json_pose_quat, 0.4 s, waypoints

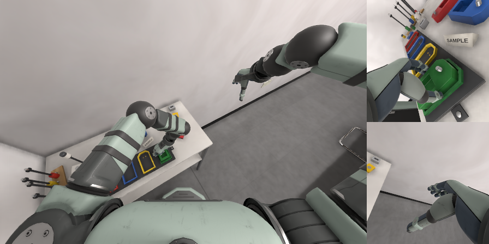R 511 -225 1214, 0 0 -100, 100 0 0, 81, tips 13 -10 103, 18 89 104, 3 90 105, -11 90 102. L 393 129 840, 0 0 -100, 50 -87 0, 51, tips 12 -8 104, 19 -72 105, 5 -72 105, -9 -36 47. Base. Head 0 56. Camera 125 -2 1555, 56 0 -83, 0 -100 0
{"right": {"position": [0.511, -0.225, 1.214], "rotation": [0.001, -0.707, -0.707, 0.000], "gripper": 0.081, "thumb": [0.013, -0.010, 0.103], "index": [0.018, 0.089, 0.104], "middle": [0.003, 0.090, 0.105], "ring": [-0.011, 0.090, 0.102]}, "left": {"position": [0.393, 0.129, 0.840], "rotation": [0.000, -0.966, -0.258, 0.001], "gripper": 0.051, "thumb": [0.012, -0.008, 0.104], "index": [0.019, -0.072, 0.105], "middle": [0.005, -0.072, 0.105], "ring": [-0.009, -0.036, 0.047]}, "base": [0.000, 0.000, 0.000], "head": [-0.002, 0.977]}

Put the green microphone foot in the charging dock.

{"right": {"position": [0.512, -0.225, 1.214]}, "left": {"position": [0.394, 0.131, 0.851], "rotation": [-0.004, -0.970, -0.245, 0.004], "gripper": 0.054, "thumb": [0.012, -0.007, 0.104], "index": [0.019, -0.074, 0.106], "middle": [0.005, -0.074, 0.105]}}
